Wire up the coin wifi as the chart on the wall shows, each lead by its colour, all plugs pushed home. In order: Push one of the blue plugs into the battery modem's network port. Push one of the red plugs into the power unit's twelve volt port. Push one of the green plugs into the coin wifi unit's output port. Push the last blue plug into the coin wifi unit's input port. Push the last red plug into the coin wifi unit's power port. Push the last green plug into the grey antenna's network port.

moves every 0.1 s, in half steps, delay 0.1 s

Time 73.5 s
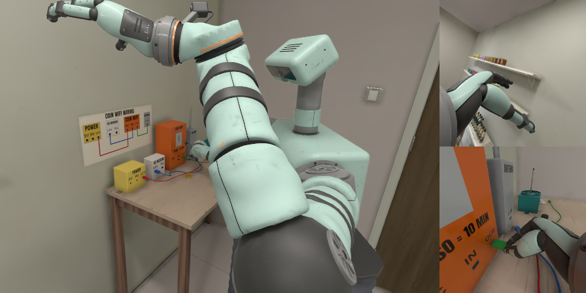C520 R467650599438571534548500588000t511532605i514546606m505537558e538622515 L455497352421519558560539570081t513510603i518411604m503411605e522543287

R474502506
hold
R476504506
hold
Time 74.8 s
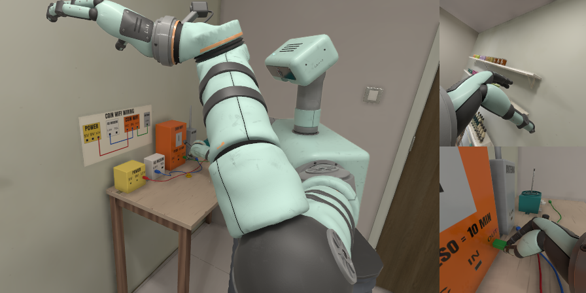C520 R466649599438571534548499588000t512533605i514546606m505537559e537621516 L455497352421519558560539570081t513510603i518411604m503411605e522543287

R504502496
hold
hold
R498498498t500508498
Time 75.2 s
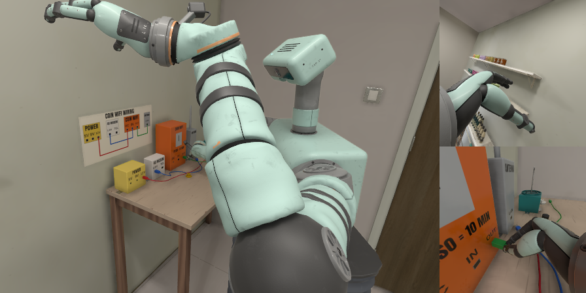C520 R466650599438571533547500588000t514533605i514547606m505537559e539622515 L454498352421519558560538570081t513510603i518411604m503411605e522543287

R498498500t499503499i500493498m500500501
R500496498t499494500i499505500m500500503
R502496498t499487499i498514500m500500504
R504496498t500487499i499514498
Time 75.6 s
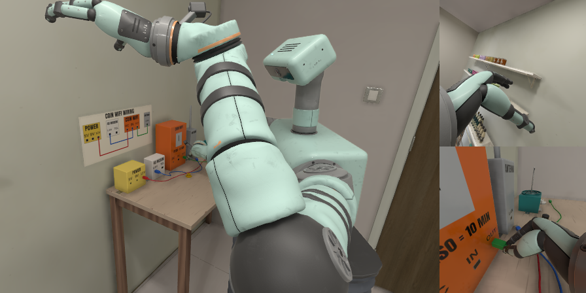C520 R466650599438571533547500588000t513530605i514548607m505536560e539622515 L454498352421519558560538570081t513510603i518411604m503411605e522543287

Ri499513497
Rt500496500i500506499
Ri500501500
hold
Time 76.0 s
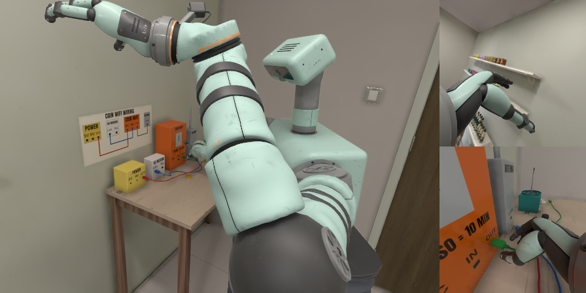C520 R467650599438571533547500588017t513519604i513561605m505537563e540622515 L454498352421519558560538570081t513510603i518411604m503411605e522543287

hold
R506486490
R512474474
R512466448
R508462422
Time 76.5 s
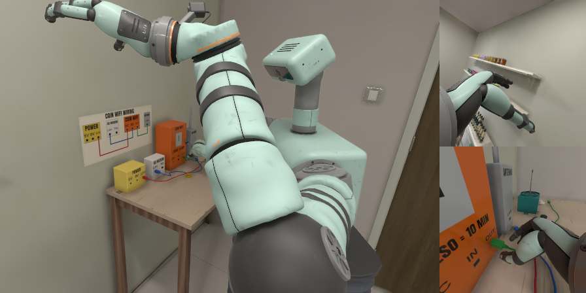C520 R468647597438571533547500588017t513519604i513560605m505537563e541624514 L454498352421519558560538570081t513510603i518411604m503411605e522543287

R502464408500498502500e516534450
R496470404500494502500e516530452
R490476402500488502500e514528450
R488480402500482504500e516526452
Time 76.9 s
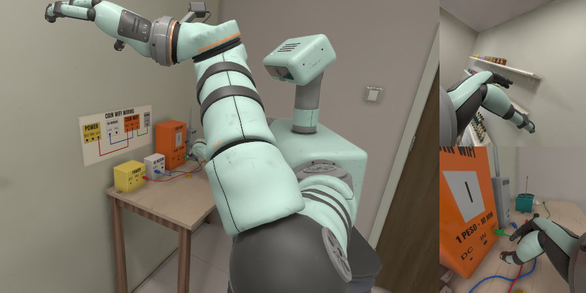C520 R468640578437570532545500589017t513519604i513560605m505537563e545631503 L454498352421519558560538570081t513510603i518411604m503411605e522543287

R488482402498480504500e520520456
R488482402498478504500e520516460
R486484402498476504500e522514462
R484486402498474506500e524512470
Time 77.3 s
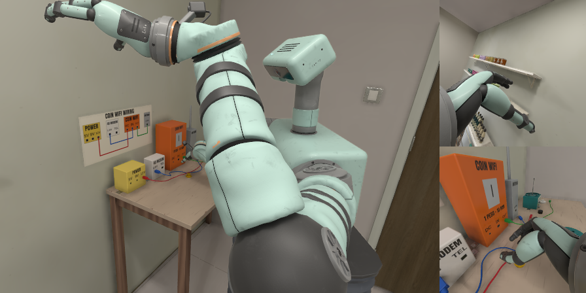C520 R465636556431569522532501595017t513519604i513560605m505537563e550636493 L454498352421519558560538570081t513510603i518411604m503411605e522543287

R484488404498472506500e534506492
R484488402498472506500e532504498
R486490402498472506500e526504488
R486490402498470506500e524502494
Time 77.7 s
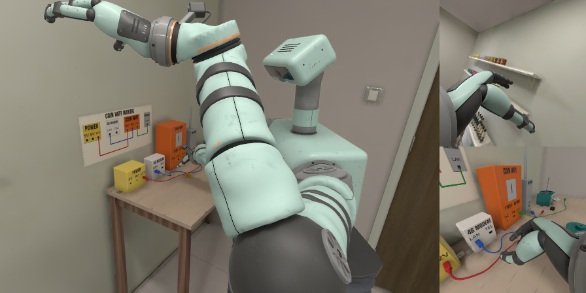C520 R462634534425566508513503599016t513519604i513560605m505537563e556638489 L454498352421519558560538570081t513510603i518411604m503411605e522543287

R486490402498468506500e526496510
R488490404498468506500e522496510
R490492404496468506500e516498502
R492492402496468506500e512500498
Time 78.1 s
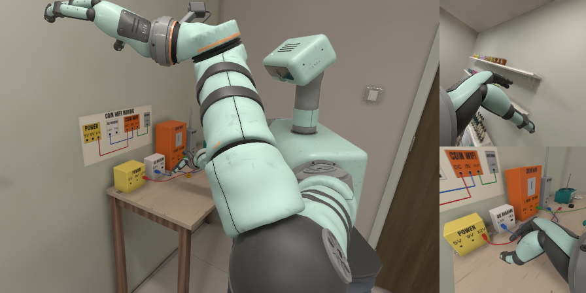C520 R458632512423563490490504599016t513519604i513560605m505537563e561638489 L454498352421519558560538570081t513510603i518411604m503411605e522543287

R494492402498468506500e512500496
R496492400498468506500e510500496
R500492400498468506500e508500498
R502494402498468506500e508500498
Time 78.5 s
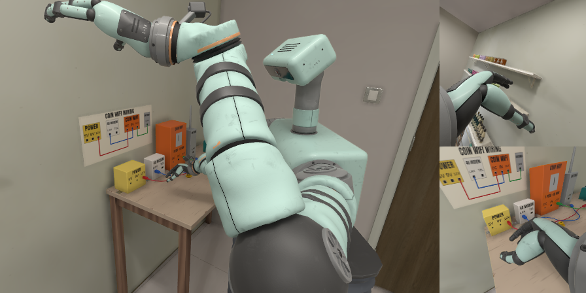C520 R457630489425559472468504595016t513519604i513560605m505537563e564638487 L454498352421519558560538570081t513510603i518411604m503411605e522543287

R506494402498470506500e506500498
R512496402496470506500e506502496
R518496404496470506500e508502494
R524494404498472506500e510502492
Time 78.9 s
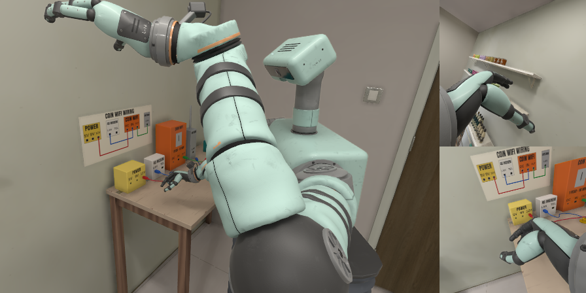C520 R458629467430555455447503585016t513519604i513560605m505537563e565639486 L454498352421519558560538570081t513510603i518411604m503411605e522543287

R530496404498474506500e512500490
R534496406498476504500e514500488
R540496410498478504500e508498500
R546498412498478504500e506498510
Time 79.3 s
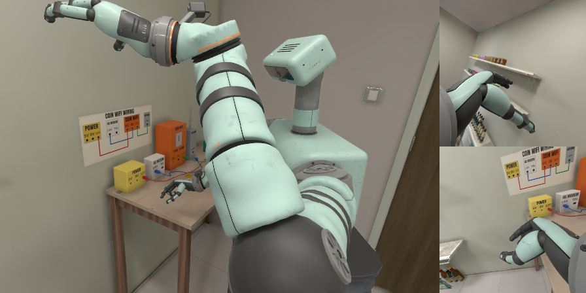C520 R465628445438552442432502574016t513519604i513560605m505537563e568639483 L454498352421519558560538570081t513510603i518411604m503411605e522543287

R552500416498480502500e514500500
R552498424498484502500e520498486
R542496444500488502500e516498488
R530498466500492502500e504500502
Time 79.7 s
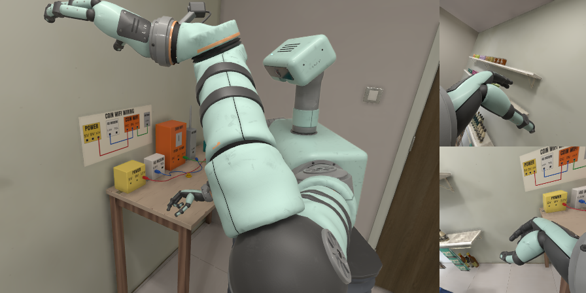C520 R475628427445551434423500564016t513519604i513560605m505537563e571639481 L454498352421519558560538570081t513510603i518411604m503411605e522543287

R514500484e496500508
hold
R502498502
hold
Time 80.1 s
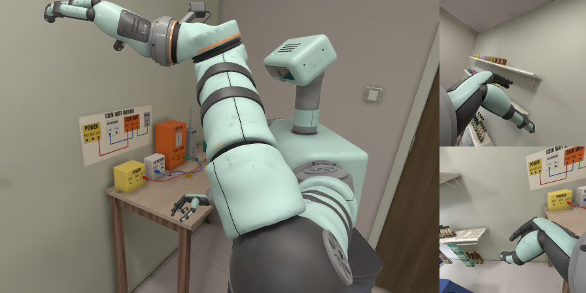C520 R479628422447550432421499562016t513519604i513560605m505537563e572639481 L454498352421519558560538570081t513510603i518411604m503411605e522543287

hold
hold
hold
R502498502
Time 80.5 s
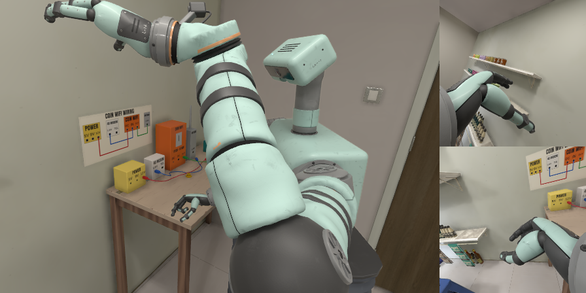C520 R479628422447550432421500561016t513519604i513560605m505537563e572638482 L454498352421519558560538570081t513510603i518411604m503411605e522543287

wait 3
B500497496
B500491490
B501484482
B501478475
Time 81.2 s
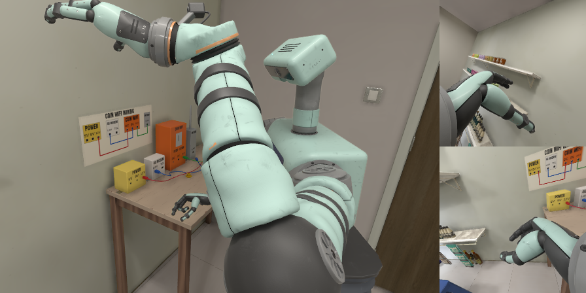C520 R479628424446550433422499563016t513519604i513560605m505537563e573638484 L454498354421519559561538569081t513510603i518411604m503411605e520543289

B501472468
B500467462
B500461455
B500456449
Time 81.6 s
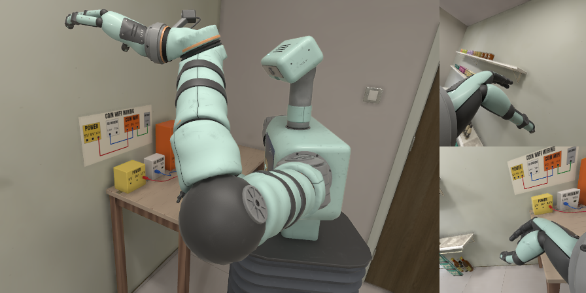C520 R480628446440550438428500570016t513519604i513560605m505537563e580638495 L448498379428519566568538563081t513510603i518411604m503411605e508543307

B500451444
B500447439
B500443434
B499439429
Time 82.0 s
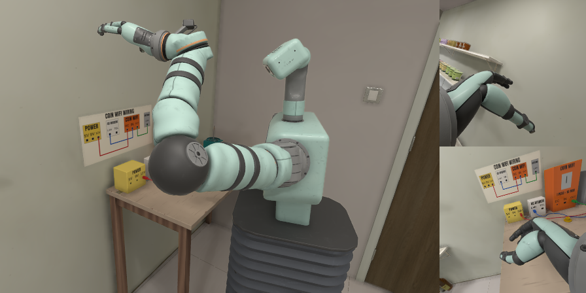C520 R488628482430550450441500581016t513519604i513560605m505537563e594638514 L444498421440519578577538550081t513510603i518411604m503411605e491543341

B499436426
B499434424
B499432422
B498431420
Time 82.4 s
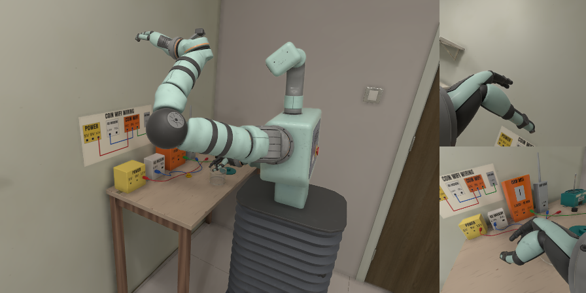C520 R507628527420550467461500592016t513519604i513560605m505537563e618638534 L451498479459519589587538531081t513510603i518411604m503411605e478543389

B498430419
B498430419
B499430419
B499431420
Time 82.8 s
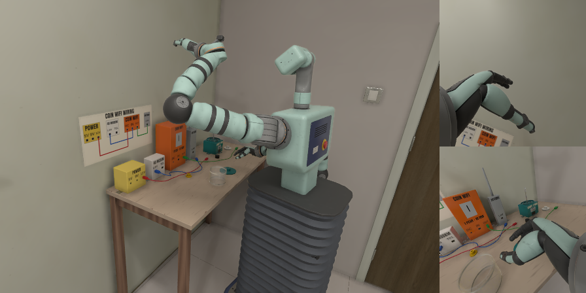C520 R540628571414550488486500599016t513519604i513560605m505537563e649638549 L473498538483519597592538509081t513510603i518411604m503411605e477543443

B499432422
B499434425
B499437428
B499441432
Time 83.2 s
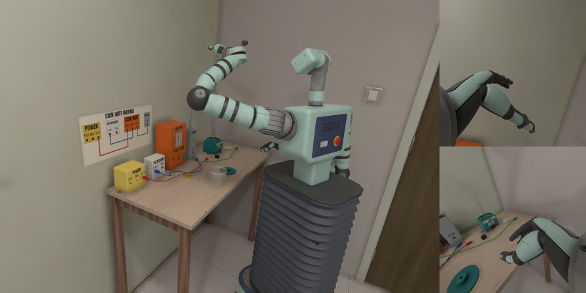C520 R581628604414550509510500599016t513519604i513560605m505537563e681638557 L508498588507519598591538486081t513510603i518411604m503411605e489543496

B499444435
B499449440
B500453445
B500457451
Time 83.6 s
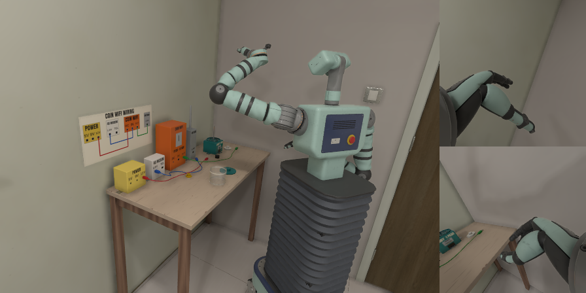C520 R620628623417550526530500595016t513519604i513560605m505537563e709638556 L547498622527519594587539468081t513510603i518411604m503411605e508543535

B500463458
B501469464
B501475470
B500481478
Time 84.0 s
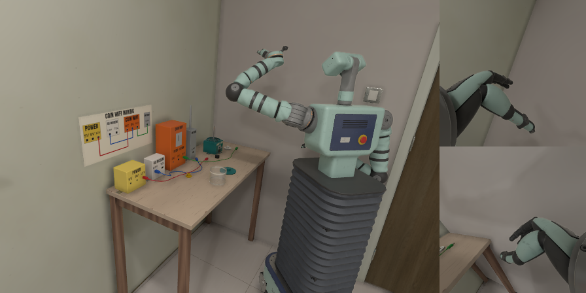C520 R649628631422550537543500590016t513519604i513560605m505537563e727638553 L576497640539519590581539456081t513510603i518411604m503411605e526543560

B500487485
B501493492
hold
hold
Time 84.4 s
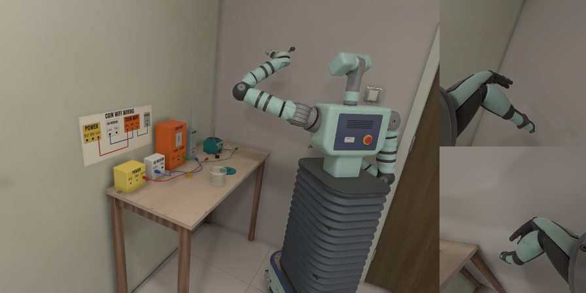C520 R660628633424550541547500588016t513519604i513560605m505537563e734638551 L587497646544519588579539452081t513510603i518411604m503411605e533543568

hold
hold
hold
hold
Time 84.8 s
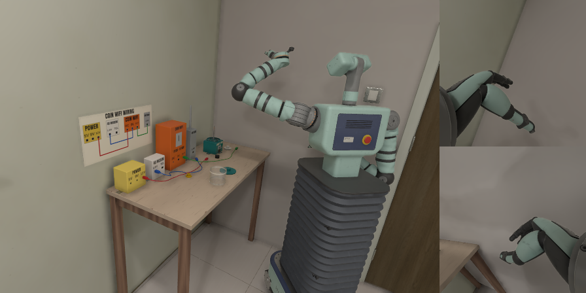C520 R659628633424550541547500588016t513519604i513560605m505537563e733638551 L585498646544519588579538452081t513510603i518411604m503411605e533543568

hold
hold
hold
Lm500501500
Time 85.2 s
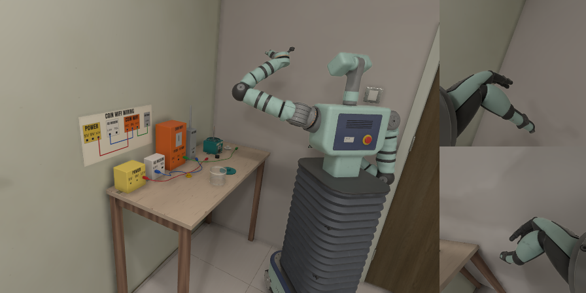C520 R659628633424550541547500588016t513519604i513560605m505537563e733638551 L586498646544519588579538452081t513510603i518411604m503411605e533543568

Li498500500m500513500
Li497500500m500540488
Li496500500m501547471
Li497500500m502537460
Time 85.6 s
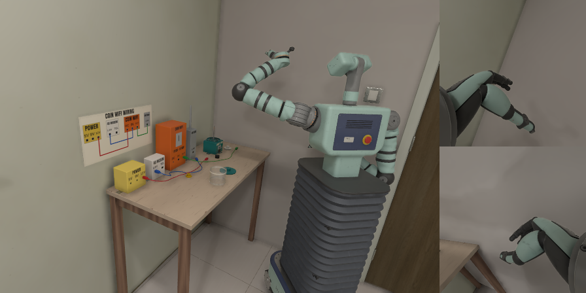C520 R659628633424550541547500588016t513519604i513560605m505537563e733638551 L586498646544519588579538452079t513510603i516411604m503426604e533543568

Li498500500m502516468
hold
Lm500501494
hold
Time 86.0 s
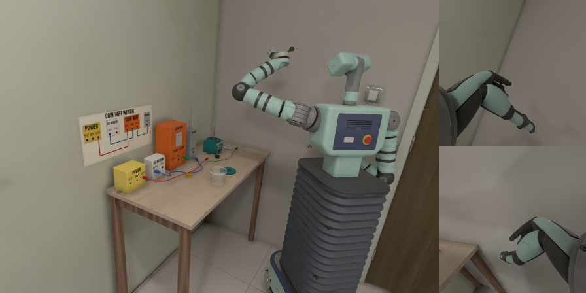C520 R659628633424550541547500588016t513519604i513560605m505537563e733638551 L586498646544519588579538452061t513511603i513411604m505463564e533543568

L498504498t500495501i500505501
L488514498t500489501i500511501
L472532496498498500500t500488501i500511501
L456554494496494498500t500487500i500512500
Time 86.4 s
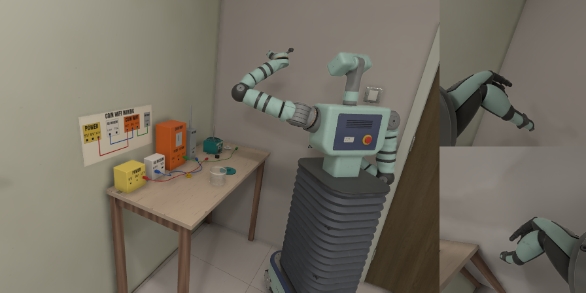C520 R659628633424550541547500588016t513519604i513560605m505537563e733638551 L584500646544519588579538452053t513506604i513417605m505463562e532544566

L446568492496490496500t500488500i500513500
L442574490494488496500t500488500i500512500
L444576490492486496500t500487500i500512500
L448576488490484496500t500497500i500503500e496510438
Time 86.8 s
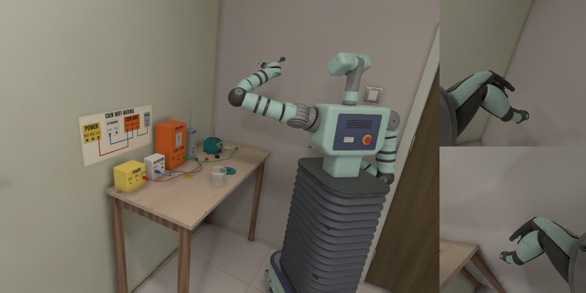C520 R659628633424550541547500588016t513519604i513560605m505537563e733638551 L572514645538521590583535456031t513491605i513432605m505463562e528547549

L448576488488482494500t501489498i501511498m500500498e490552472
L444578488488482494500t500501500i500503500m501500500e490572484
L442578486488480494500t500497500i499502500m500500501
L444578484488478492500t500495499i500505499m500500501
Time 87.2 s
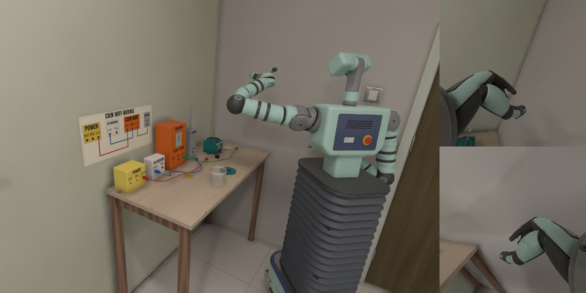C520 R659628633424550541547500588016t513519604i513560605m505537563e733639551 L560532642528526592589528465016t513481604i514442604m505463561e526556540

L448578482488478492500t501483496i502516496m500500497
L448578482488478494500t500499500i500501500m499500500
L448578482488478494500t499504501i499494501m500500501e506564482
L448578480488478492500i498490502e514590492
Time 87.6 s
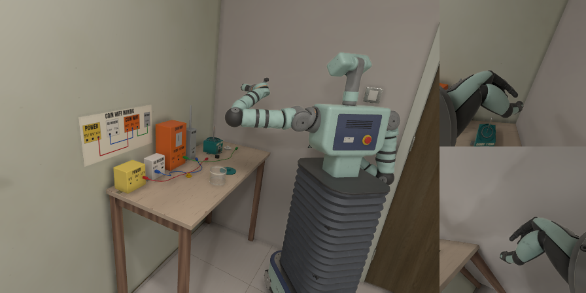C520 R659628633424550541547500588016t513519604i513560605m505537563e733639551 L546550639515533593595521477003t514473602i514451603m505463560e526570535

L450578480486476492500e518592496
L450578482486476492500e522582496
L452576482486478492500e528582498
L452576480488478492500e534582498
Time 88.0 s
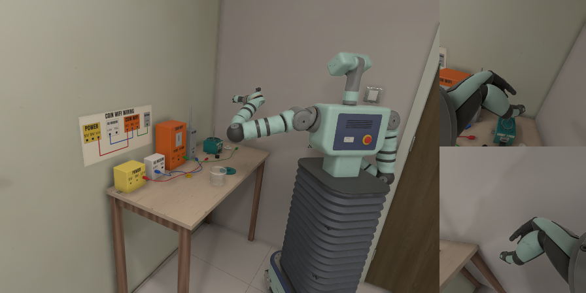C520 R659628633424550541547500588016t513519604i513560605m505537563e734638551 L534569634501541591599513492016t512480604i513441605m505463563e530589533

L452578478488476494500e530562490
L452578478486476494500e526544484
L450576478486478492500e532550490
L450574476488478492500e532548492
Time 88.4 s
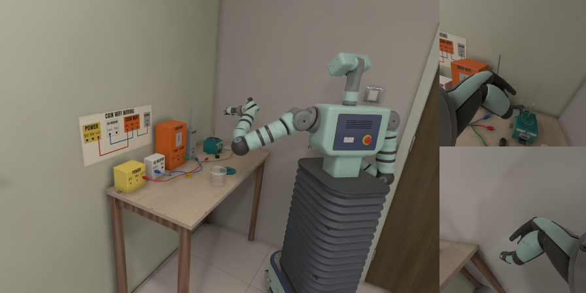C520 R659628633424550541547500588016t513519604i513560605m505537563e733638551 L522587630489550586599507509016t512481604i513441605m505463563e537603531

L452576476488478494500e522532488
L452576478488480494500e516518486
L452576478490480494500e514514488
L452574476490480494500
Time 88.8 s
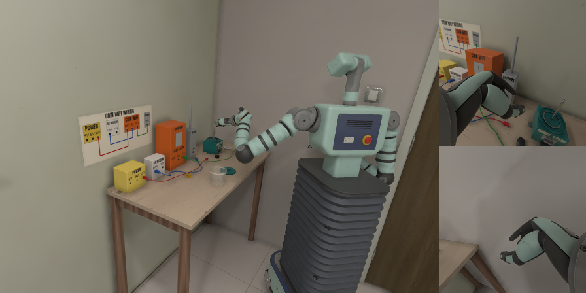C520 R659628633424550541547500588016t513519604i513560605m505537563e733639551 L510605625479559578597503524016t512481604i513441605m505463563e542611528

L452576474490480494500e526532502
L452576476490482494500e526532504
L452576476490484496500e514516502
L452576476492486496500e506506500
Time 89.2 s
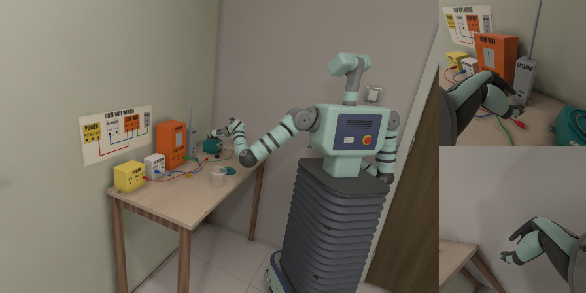C520 R659628633424550541547500588016t513519604i513560605m505537563e733639551 L498624619472566570593500537016t512481604i513441605m505463563e547616527

L452574474494488496500e502502500
L452572474494490498500
L460560478496494498500
L474540484
